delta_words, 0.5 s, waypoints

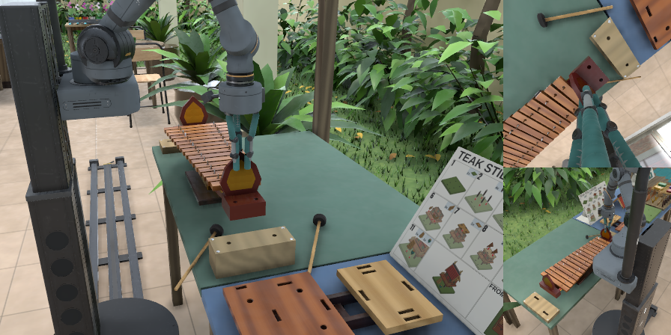R -27 413 1040, 0 100 1, 30 1 -95, 16. Base. Camera 614, 0 38 93, 100 0 0

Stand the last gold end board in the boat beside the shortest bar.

R right 0 tipaway 0 open 17 B500500500
